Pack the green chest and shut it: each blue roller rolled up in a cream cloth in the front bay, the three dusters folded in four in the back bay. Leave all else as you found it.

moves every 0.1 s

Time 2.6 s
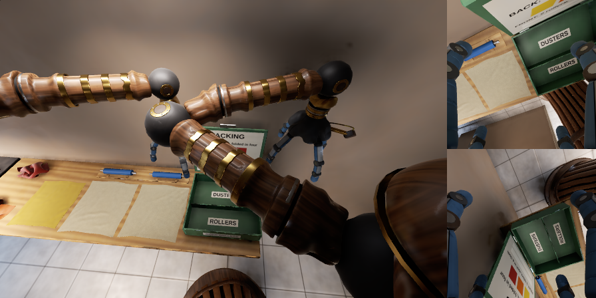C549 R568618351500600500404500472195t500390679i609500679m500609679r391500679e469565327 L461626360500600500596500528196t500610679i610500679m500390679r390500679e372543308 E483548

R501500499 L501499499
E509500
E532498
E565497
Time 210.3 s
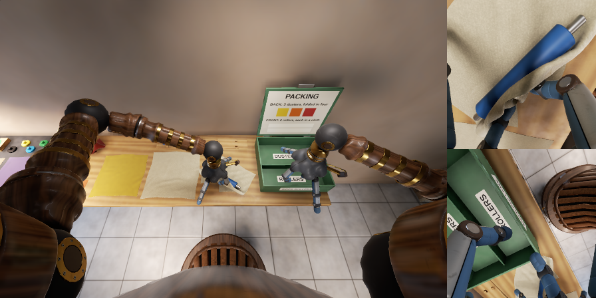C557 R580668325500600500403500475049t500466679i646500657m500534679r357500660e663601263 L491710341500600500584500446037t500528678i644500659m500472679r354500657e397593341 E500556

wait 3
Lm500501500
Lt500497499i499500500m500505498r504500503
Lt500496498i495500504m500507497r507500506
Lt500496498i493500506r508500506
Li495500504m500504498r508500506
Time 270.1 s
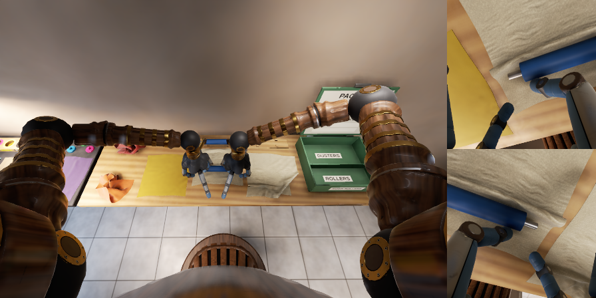C557 R517705349500600500590500457046t500467679i646500658m500532679r354500657e607582341 L468705350500600500591500541045t500533678i646500658m500468678r355500658e375596326 E500556

R500501503 L500501504
R500496501t500501500 L500495501t500501501e500500500
R500491500 L500491499t500499500e499498500
R501489499 L501489499t500498500e499496501
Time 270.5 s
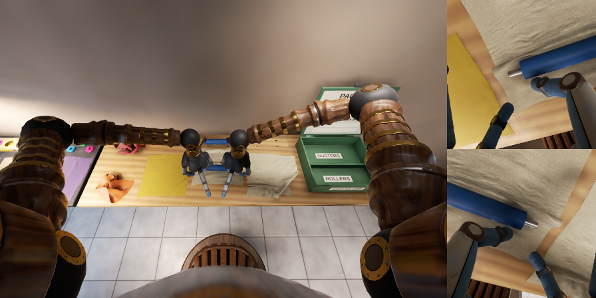C557 R517703350500600500590500457045t500468679i646500658m500532679r354500657e607581341 L469703351500600500591500542046t500534679i646500658m500468678r355500658e375595325 E500556

R501490498500501500500 L501490499500499500500e500497501
R500494498500507500500 L500494498500496500500
R501498497500512500500 L499498497500494500500
R502499495500514500500 L499499494500493500500
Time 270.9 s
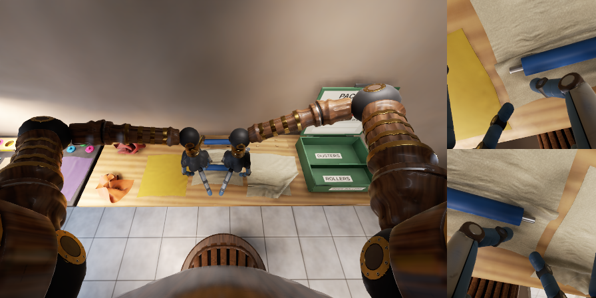C557 R517701349500600500584500446045t500468679i646500657m500532679r354500657e609581341 L468701350500600500588500548045t500532679i646500658m500468678r355500658e374595325 E500556

R502499493500515500500 L499499492500492500500
R503500491500515500500 L498499491500492500500
R503500490500514500500 L498499489500493501500
R503499489500514500500 L498499488500493501500
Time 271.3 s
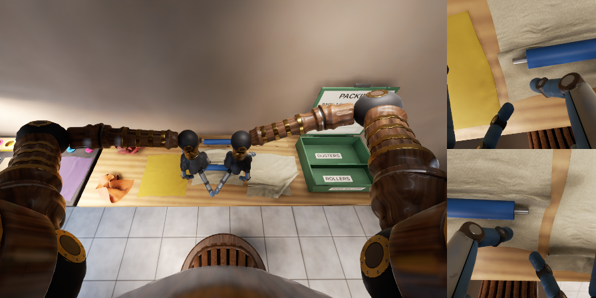C557 R518701346500600500570500429045t500468679i646500657m500532679r354500657e611584339 L467701346500600500582500557045t500532679i646500658m500468678r355500658e372597323 E500556

R504499488500514500500 L497500487500492500500
R505499488500514500500 L497500487500492500500
R504499488500514500500 L497499487500493500500
R504500488500515500500 L497499487500493500500
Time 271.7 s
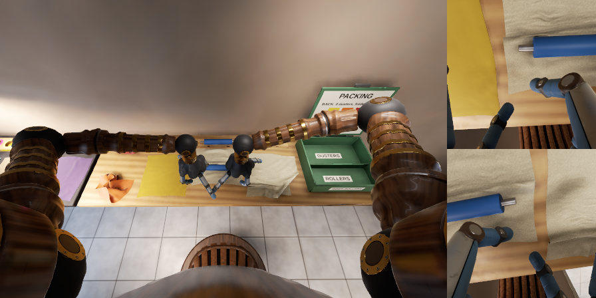C557 R520701341500600500553500415045t500468679i646500657m500532679r354500658e615588336 L466701341500600500575500567045t500532679i646500658m500468678r355500659e369599319 E500556

R503500488500515500500 L497499487500492500500
R503499489500514500500 L497499488500492500500
R504499490500514500500 L498500489500492500500
R503500491500514500500 L498500491500492501500
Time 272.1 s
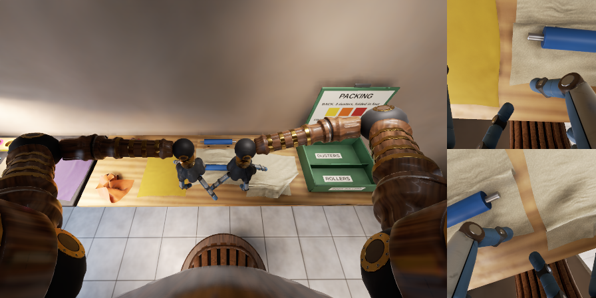C557 R521701337500600501533501405045t500468679i646500657m500532679r354500658e619593332 L465701337500600500566500576045t500532679i646500658m500468678r355500659e366602316 E500556

R502500493500513500500 L498499492500494501500
L499499495500497500500
R501500498500502500500
L501500499
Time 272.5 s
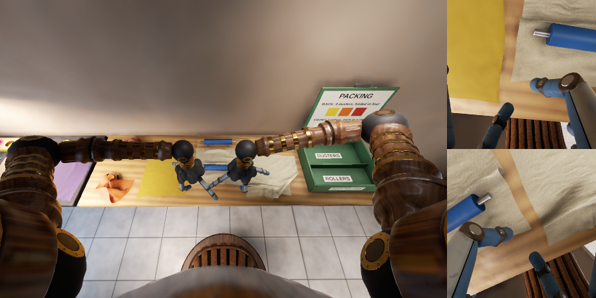C557 R522701336500600500523501403045t500468679i646500657m500532679r354500658e620595331 L464701335500600500562500578045t500532679i646500658m500468678r355500659e366603314 E500556

hold
hold
Rt500501500m500499500 L500500500500499500500t500499500r499500499
R500502503500501500500t500503499m500497499 L501502504t500498499m500502499
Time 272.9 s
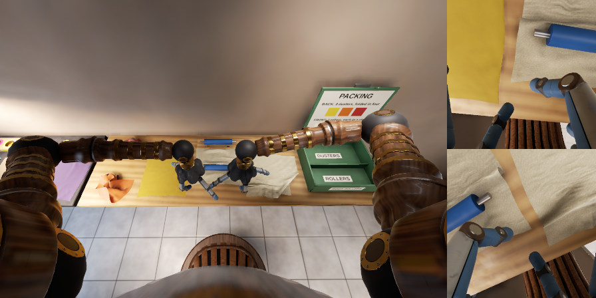C557 R522701336500600500523500403044t500468679i646500657m500532679r354500658e620595330 L464701336500600500562500579044t500532679i646500658m500468678r355500659e366603314 E500556

R500506507500502500500t500507497i496500504m500490496r504500504 L502505508500498500500t500494497i498500502m500508497r501500501
R501508510500502500500t500504500i501500500m500496500r500501500 L503508511500498500500t500499500i500500499m499500500r498500498
R502509511500502500500t500504498i498500502m500494497r503500502 L503510513500498500500t500495498i498500502m500506497r500501500
R501510511500502500500t500498502i501500499m500502502r499500499 L503510513500498500500t500501502i501500499m500498502r498500498
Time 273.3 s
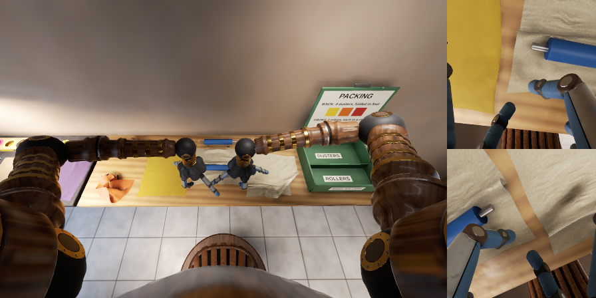C557 R522705340500600500520500402031t500474677i645500659m500525677r359500662e619597330 L465705341500600499559501580035t500527677i643500661m500473676r356500660e368605315 E500556

R501510510500502500500t500503501i501500499m500498501 L502509513501497500500t500501500m500500501
R501509508500503500500t500502501m500500502 L502508510t500495498i500500499m500507497r501500500
R501507505t500505500m500497501 L502507506500498500500t500498501i503500497m500502501r498500498
R500506502501501500500t500503499m500496499 L501506502t500496499i502500498m500505498r498500498e504508499
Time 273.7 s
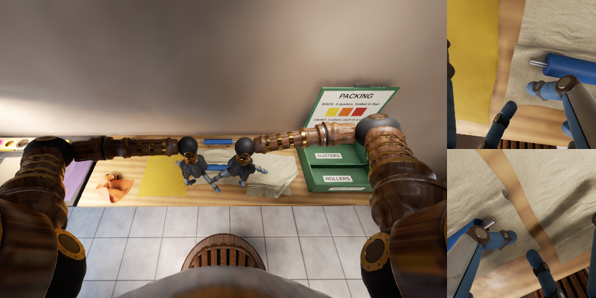C557 R522709344500600500517500401028t500477679i644500659m500524679r356500660e618599330 L466709345500600499557501582031t500525678i641500662m500475677r359500662e371607316 E500556

R500505500t500509496i499500501m500487494r501500501 L501506500t500491496i501500499m500513494r499500499
R500505499t500501500i502500498m500497499r498500498 L500505499501500500500t500501500i504500496m500499501r495500495
R501504499t500506498i499500500m500491496r501500500 L500504499t500496498i502500498m500505498r497500497
R501503499t500496502i502500498m500505503r497500497 L500503499t500506504i506500495m500491505r493500494
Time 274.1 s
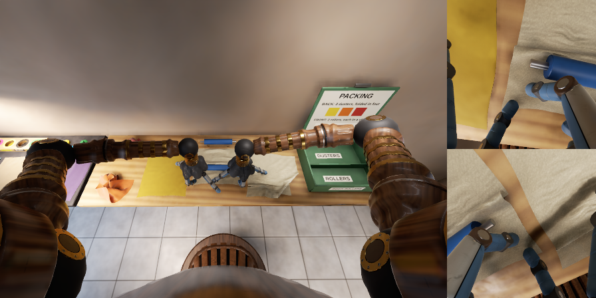C557 R522711344500600500517500401014t500482677i642500661m500516675r359500662e618600330 L466711345500600500556500583022t500522676i640500663m500480675r360500663e371609316 E500556

R500502499t500497502i504500496m500505503r495500496 Lt500499500i504500496m500501500r495500496
R500501497i503500497r495500496 L500500497t500495498i500500499m500508496r500500499
R500501495t500495502i505500496r496500496 L500501495t500505503i504500496m500496503r497500497
R500501493t500495502m500505502 L500500493t500507504i503500497m500493504
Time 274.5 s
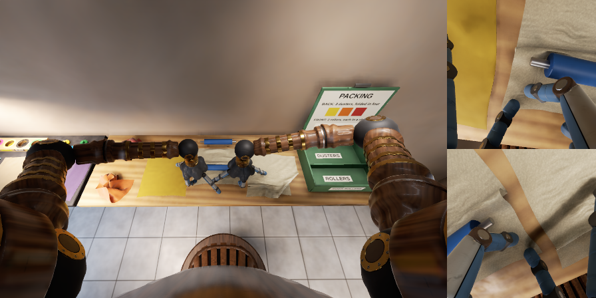C557 R522711343500600501517501401020t500480678i642500661m500519677r356500659e618600330 L466711344500600500557500582021t500521676i639500664m500480676r357500660e371609315 E500556

R500501490t500495502m500505502 L500500491t500510505i504500496
R501502488t500496502m500505502r496500496 L500501489t500509504
R501502487t500497502m500505502 L501502487m500495502
R500502487r495500496 L501503486t500505502m500496501
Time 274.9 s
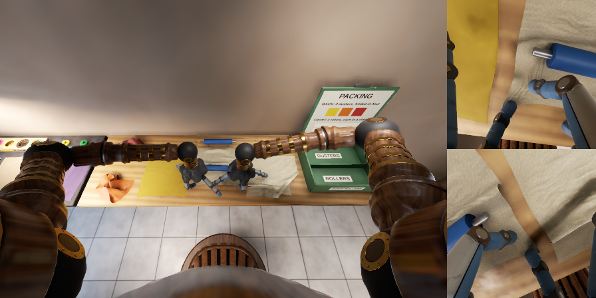C557 R522711339500600501517501401026t500476679i644500659m500522678r357500660e618601329 L466711340500600501556499583035t500529680i637500665m500475679r354500658e370610314 E500556

R500502486t500499501m500504502 L500503485i506500495m500496501
R500503484 L500503483
R501503483m500503502r499500499 L500504482t500499500
R501503482t500501500 L500504482i505500496
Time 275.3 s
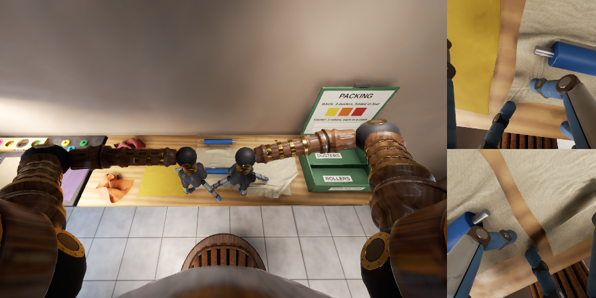C557 R522711334500600501517501401027t500476680i644500659m500522679r354500657e619602328 L466711335501600501556498583038t500530680i639500663m500473679r354500658e368610312 E500556

R501503481 L500504481t500498500i505500496
R501503481 L500503481t500497500i505500496
R500503482t500501500 L500503481t500497499i504500496
R500503482 L500503482i503500497m499499501
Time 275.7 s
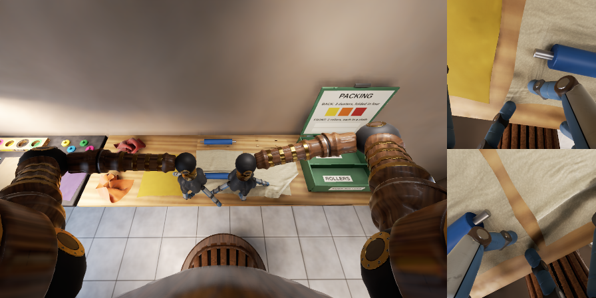C557 R522711327500600501517501401024t500477679i644500659m500521678r354500657e620604327 L466711328501600501556499583034t500527679i644500659m500473679r354500658e367611310 E500556

R501503482 L500503481t500498499
R501503483m499505503 L500503482
R501503484 L500502484
R500503485m499506503 L500502485
